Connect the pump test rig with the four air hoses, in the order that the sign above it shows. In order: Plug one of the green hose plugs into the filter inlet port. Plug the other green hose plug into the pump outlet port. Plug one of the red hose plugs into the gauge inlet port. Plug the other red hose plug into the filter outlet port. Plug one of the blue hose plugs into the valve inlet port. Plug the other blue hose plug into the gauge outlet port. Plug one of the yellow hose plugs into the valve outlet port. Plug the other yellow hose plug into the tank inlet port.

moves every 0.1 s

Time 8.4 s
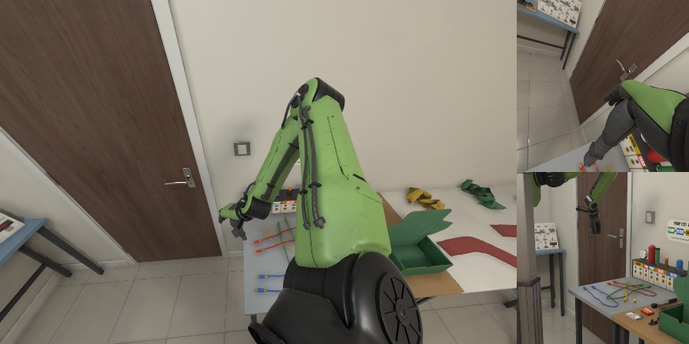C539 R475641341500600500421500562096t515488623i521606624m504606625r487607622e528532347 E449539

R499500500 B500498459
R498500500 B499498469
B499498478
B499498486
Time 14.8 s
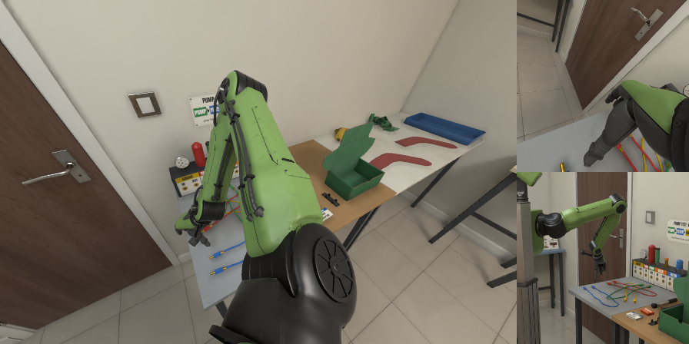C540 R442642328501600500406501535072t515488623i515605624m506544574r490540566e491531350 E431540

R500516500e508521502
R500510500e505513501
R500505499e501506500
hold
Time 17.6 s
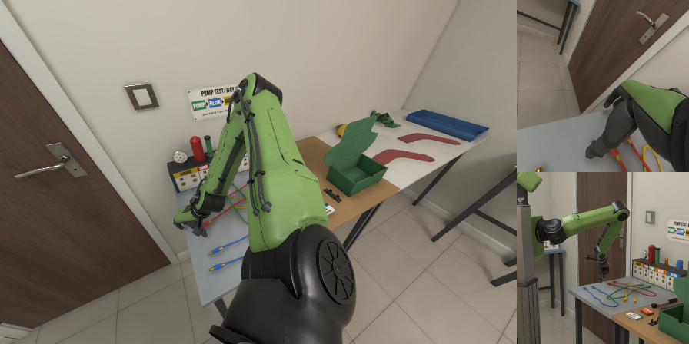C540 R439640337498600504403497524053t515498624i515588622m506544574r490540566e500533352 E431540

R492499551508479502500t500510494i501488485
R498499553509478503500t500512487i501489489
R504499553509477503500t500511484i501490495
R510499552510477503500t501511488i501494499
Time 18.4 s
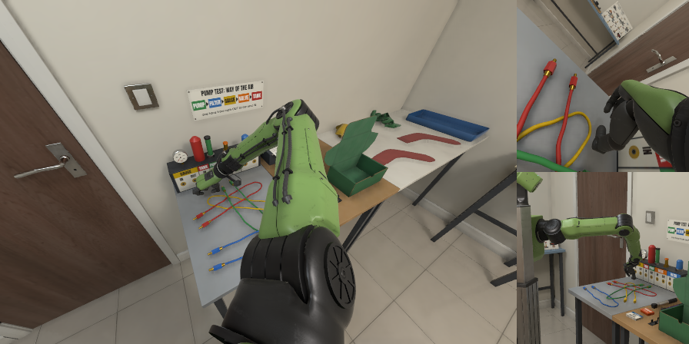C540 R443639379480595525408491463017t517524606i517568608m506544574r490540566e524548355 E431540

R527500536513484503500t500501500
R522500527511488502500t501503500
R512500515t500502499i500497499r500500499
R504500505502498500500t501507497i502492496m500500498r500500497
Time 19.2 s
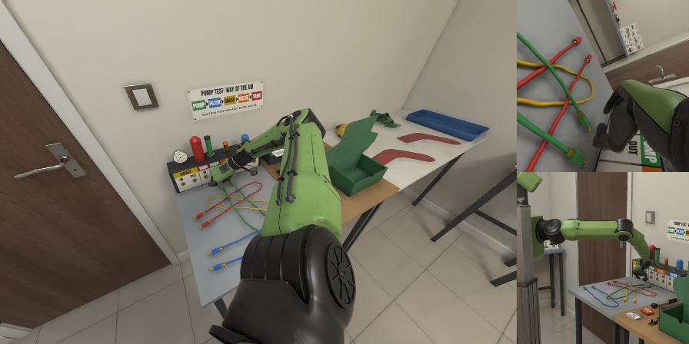C540 R453639394469588536418495442012t517528606i517566607m506544574r490540566e528552354 E431540

R499489500e500489500
R500486500e500485500
R500488499e500488500
hold
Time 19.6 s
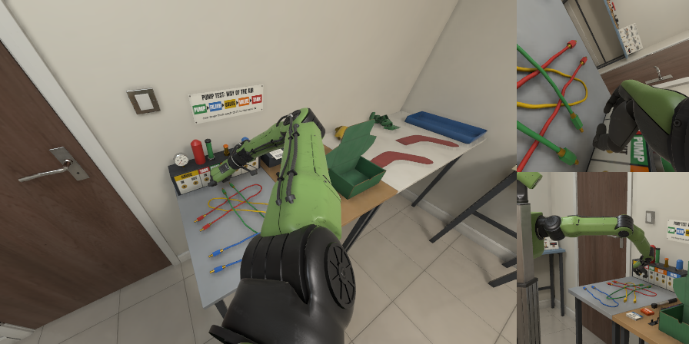C540 R453639394470588536418495442013t517527607i517567607m506544574r490540566e528552354 E431540

hold
hold
R500500500
hold
R500502500501502500500
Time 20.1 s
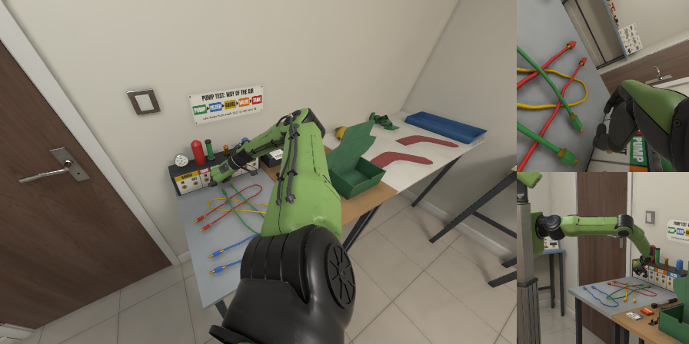C540 R453639394469588536418495442013t517527607i517567607m506544574r490540566e528552354 E431540

R498506501503506501500
R497510501505510502500
R498511501505512502500
R499509500504511501500
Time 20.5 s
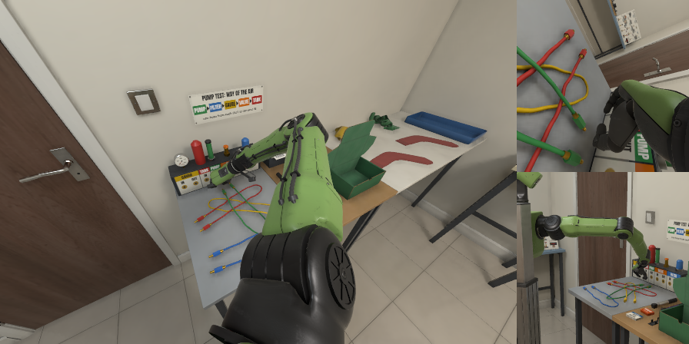C540 R453643395473586544412496453013t517527607i517567607m506544574r490540566e531555354 E431540

hold
hold
R500499500501500500500
hold
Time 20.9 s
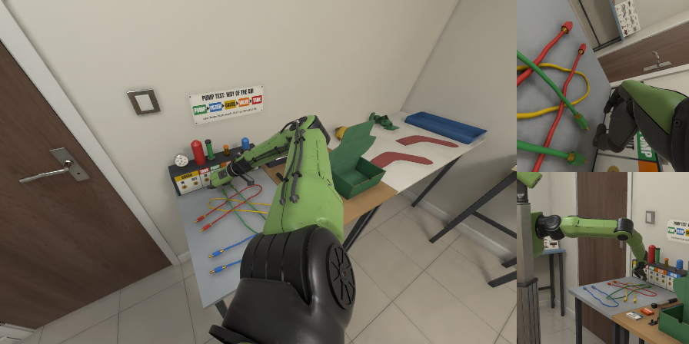C540 R453644395475584547410497457013t517527607i517567607m506544574r490540566e532556353 E431540

R500500500
hold
R500500500
R503499498496498499500
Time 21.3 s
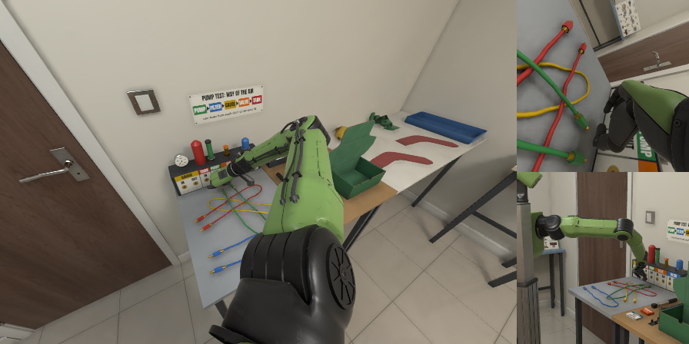C540 R453644395475584547410497457013t517527607i517567607m506544574r490540566e532556353 E431540

R508500495491495497500
R510503493492493497500
R510508493496494498500
R508511495502496500500
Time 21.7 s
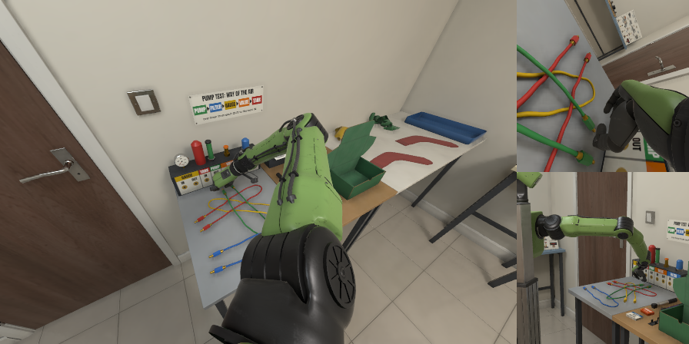C540 R456646392475589537413496450013t517527607i517567607m506544574r490540566e530555354 E431540

R505511497506499501500
R502509498508501502500
R500507499508502503500
R499506500508502503500
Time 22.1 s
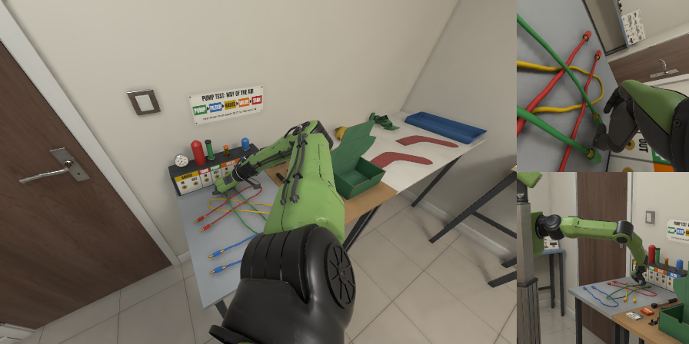C540 R457650392472584546413498450013t517527607i517567607m506544574r490540566e535560353 E431540

R499506500507501503500
R500505500506501503500
R500505500505501502500
R500504499505501502500
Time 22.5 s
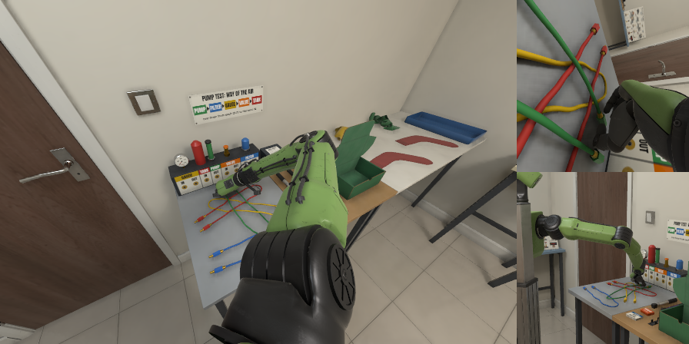C540 R457652392470579554412499452013t517527607i517567607m506544574r490540566e539566351 E431540

R500504499504500502500
hold
R500501500501500500500
hold
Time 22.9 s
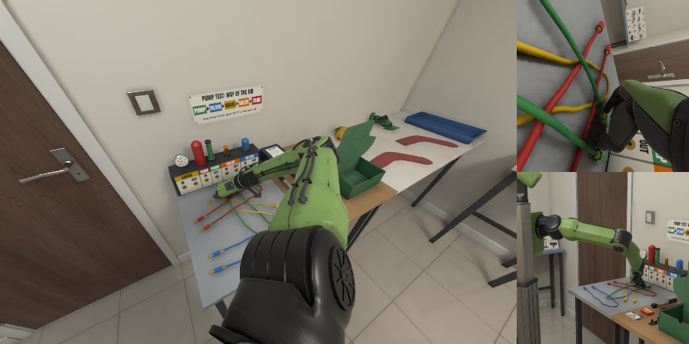C540 R457653392469576557412500452013t517527607i517567607m506544574r490540566e541569350 E431540

hold
Rt500503500i500498500
Rt500505500i500495500
hold
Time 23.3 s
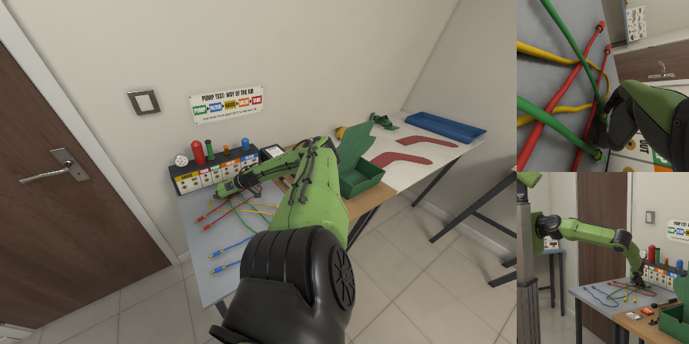C540 R457653392469576557412500452008t517531607i518564608m506544574r490540566e541569350 E431540

Ri500495500
Ri501495500
Rt501502500i501495500
Rt501503497i501495497m500500499r500500499
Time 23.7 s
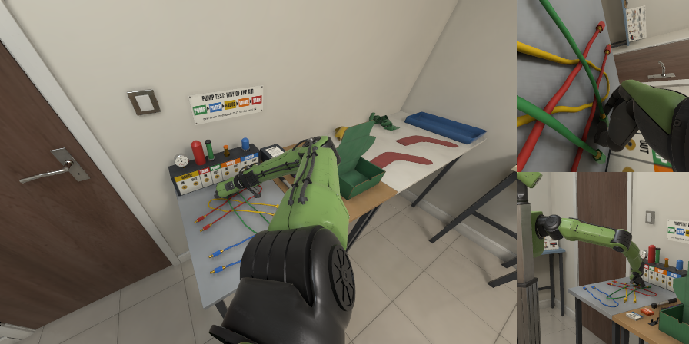C540 R457653392469576557412500452004t517532607i518560608m506543574r490540566e541569350 E431540

Rt502512493i502489493m500500497r500500497
Rt502519488i503483488
Rt502518490m500500497r500500497
Rt501514493i502486493m500500497r500500497
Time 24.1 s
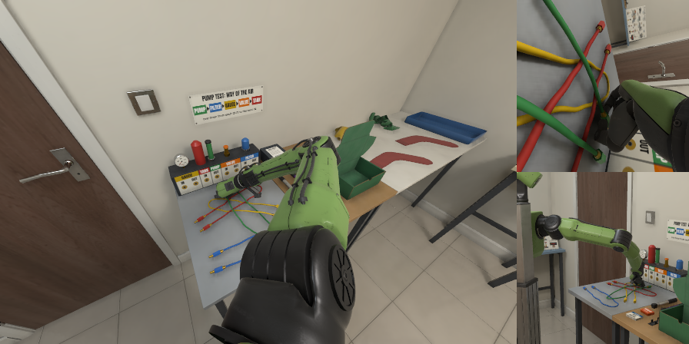C540 R457653392469576557412500452001t518535605i520558607m506544571r490540563e541569349 E431540

R499497500499498501500t500509497i500490496m500500497r500500497
R498493501498495501500t500507497i500491496m500500497r500500497
R498490502497494500500m500500497r500501497
R499490503496493500500t501508496m500500497
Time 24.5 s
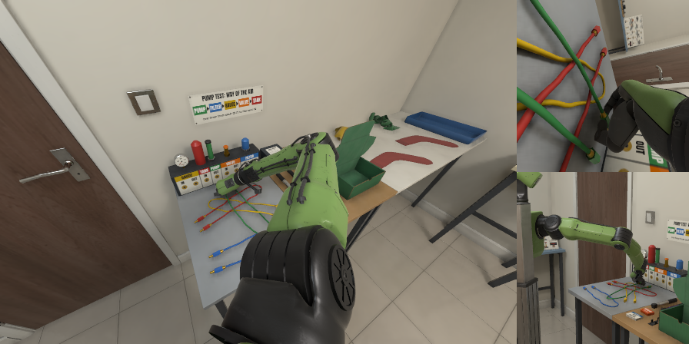C540 R456650393465578552416498446002t518534606i519558608m506544566r490541558e539566350 E431540

R500489502496493500500
R501487503496492500500m500500497r500501498
R504485505495491500500
R509483508494490500500
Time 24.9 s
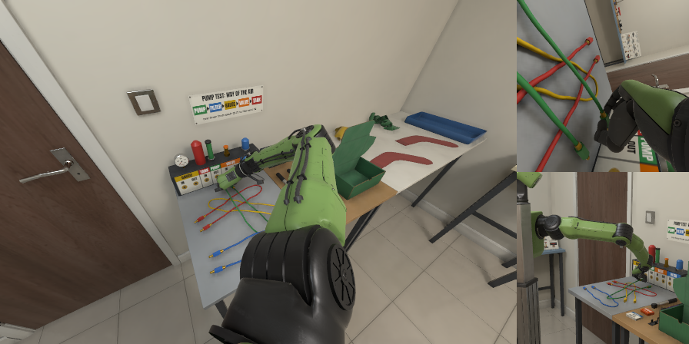C540 R457644394459581542423493436002t518534606i519558608m506544563r490542556e536562352 E431540

R519483514495491500500t500508496m500501499r500501499
R530483519496492501500t500509496
R541486524498495502500t500511494i502488493m500501500
R547490527501499503500t501514493i503486492
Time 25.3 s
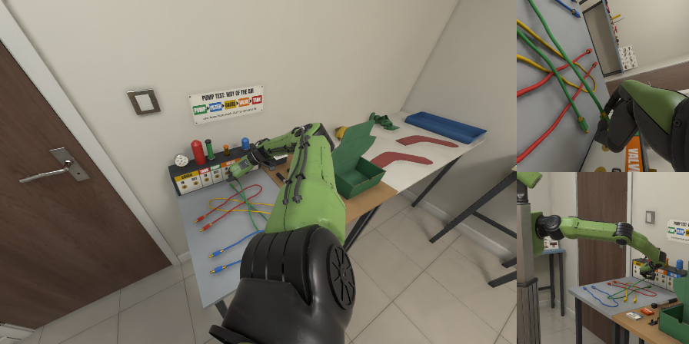C540 R471638403453582534430489430002t518534606i518558608m506545563r490543556e535561352 E431540

R547497530505504504500t501516491i503485490
R543502531508508505500t502517490i504483488
R529508528510511505500t502519489i504481487
R512513523510513504500
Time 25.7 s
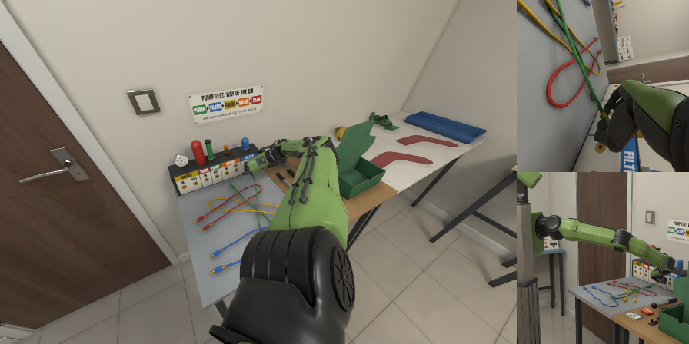C540 R486639416452573548423491437002t518534606i519558608m506545563r490543556e540569350 E431540

R500514516508512503500i504482488
R496513510506509502500t501514493i503486491m500500499
R496508505504506501500
R498503502t500510496i502490494r500501499
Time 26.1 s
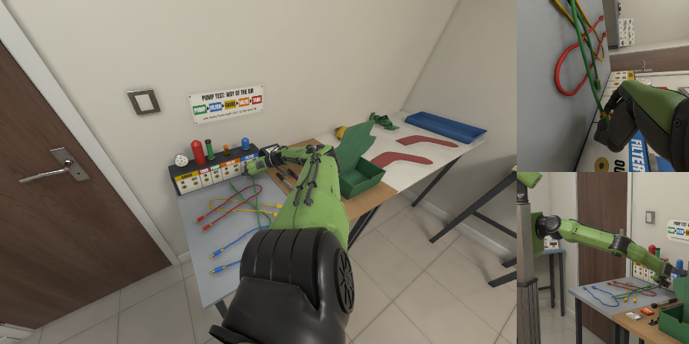C540 R485643420456568559416493446002t519534606i518558608m506545562r490543556e543574348 E431540

Rt500508496i502491495
hold
Rr500500501
R501498503501500492500
